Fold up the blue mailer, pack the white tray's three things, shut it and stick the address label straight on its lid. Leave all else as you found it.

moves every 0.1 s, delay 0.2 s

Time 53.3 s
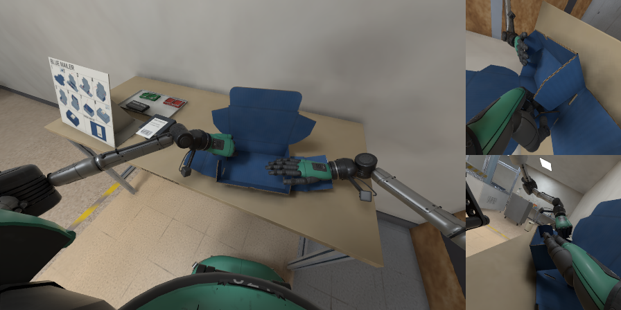C551 R548625315452587494415455525030t557604573i527644596m504653602r483645598l460623585e610576237 L493620347512583554402502518000t518461606i519447608m507455563r490457556l478458551e397568280 E510545

R499512519
R499514519t498499503
R500514514t497500504
R500512507t497499504
R501511501t497499504
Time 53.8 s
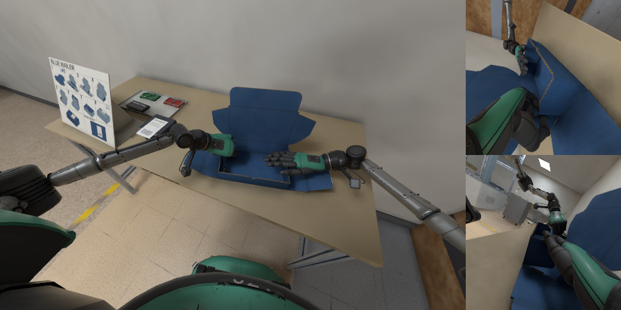C551 R547627324451587494415454525029t558604571i527644596m504653602r483645598l461623584e605578245 L493620348512583554402502518000t518461606i519447608m507455563r490457556l478458551e397568280 E510545

Rt496499505l498499501
Rt497499505
Rt498498505
Rl498499502
Rt499497505
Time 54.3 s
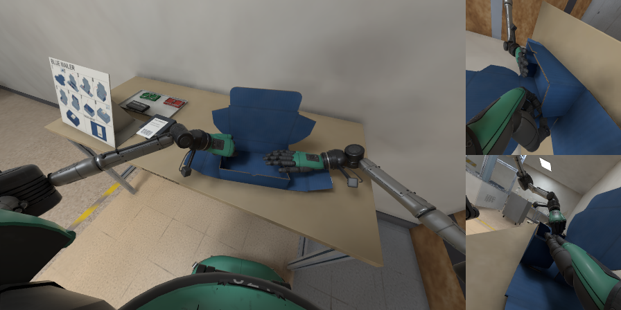C551 R547627325452587496415454525028t552606574i527644596m504653602r483645598l461624584e605579245 L493620348512583554402502518000t518461606i519447608m507455563r490457556l478458551e397568281 E510545

Rt500497504 Lt502488494i504516487
Rt502497503l498498502 Lt500497499i501505497
Rt504497502l498498503 Lt500501500i500499500
Rt504498502 Lt500502500
Lt501502500i500497500
